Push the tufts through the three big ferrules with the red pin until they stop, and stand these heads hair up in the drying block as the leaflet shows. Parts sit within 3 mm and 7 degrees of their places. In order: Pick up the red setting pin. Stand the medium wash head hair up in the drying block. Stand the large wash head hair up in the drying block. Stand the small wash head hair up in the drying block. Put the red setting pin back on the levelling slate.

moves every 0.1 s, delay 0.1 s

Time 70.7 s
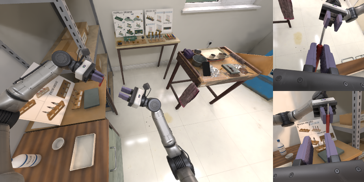C554 R479595322408470525526500597028e554647246 L454589339584553485485496401012e367582282

L472531530501493519500
L473531530501493519500
L473531530501493519500
L473531529501493518500
L472531529501493518500e512496513
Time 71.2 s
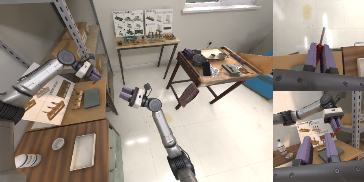C554 R480595322408470525526500597028e555647246 L440605354563577495499494400012e371581286

L472531530501493519500
L471531530501494519500
L472532529501494519500
L472534529502493519500
L472537529502493519500
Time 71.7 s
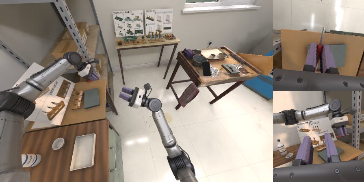C554 R480595322408470525526500597028e555647246 L426620368538592501511496401012e378581293

L473540529501493518500
L475542527501494517500
L479543523502495514500
L485541516502497511500
L490538509501498507500
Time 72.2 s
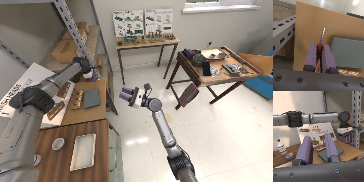C554 R480595322408470525526500597028e555647246 L411642384505600505524504403012e393586301

L496530505
L499523503
L501514501500500501500
hold
hold
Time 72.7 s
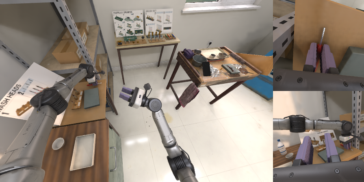C554 R480595322408470525526500597028e555647246 L408656386499600506525506403012e402592304

hold
hold
hold
L500502500500500500511
hold
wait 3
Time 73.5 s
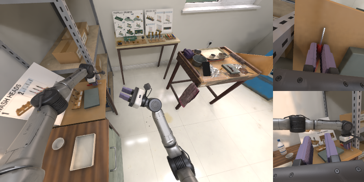C554 R480595322408470525526500597028e555647246 L408656386498600506525506403012e402592304

hold
L501495500
L501486500e492489498
L500475497
R500500500 L500467492
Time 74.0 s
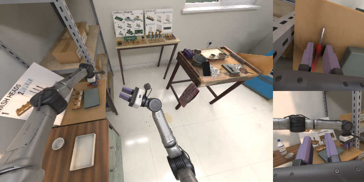C554 R480595322408470525526500597028e555647246 L408654386498600506525506403023e400590304

L502462484
L504460476
L505462472
L505466473
L505473477
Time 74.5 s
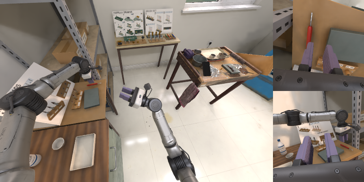C554 R480595322408470525526500597028e555647246 L410635377498600506525507403023e384581297

L504479482e485489490
L503486488e491492494
Le496495497
hold
hold
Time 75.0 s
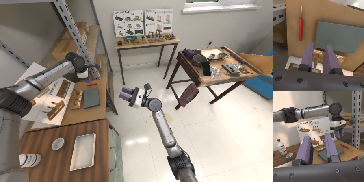C554 R480595322408470525526500597028e555647246 L411625369498600506525506403023e377577292

L500500500
hold
hold
hold
hold
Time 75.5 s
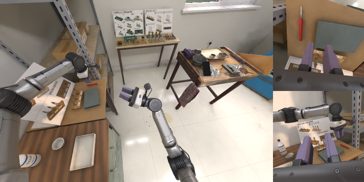C554 R480595322408470525526500597028e555647246 L411625369498600506525506403023e377576293

hold
hold
hold
hold
hold
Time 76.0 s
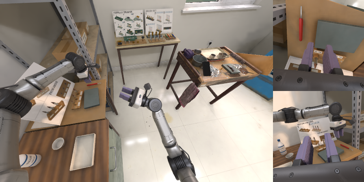C554 R480595322408470525526500597028e555647246 L411625369498600506525506403023e377576293

done
